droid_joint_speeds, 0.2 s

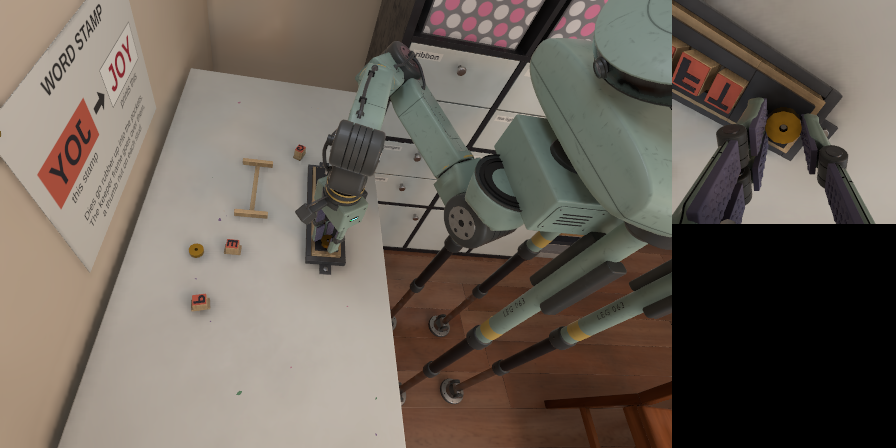R joints 64 103 -63 134 118 -99 -137, 526 32 50, 0 -1 -100, -54 84 -1, 26. Torso joints 580. Base. Camera 634 431 658, -16 -57 -80, -98 3 18

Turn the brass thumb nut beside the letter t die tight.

[0.20, 0.34, -0.13, 0.01, 0.13, 0.37, 1.65, 0.90, 0.002, 0.000, 0.000, 0.00]
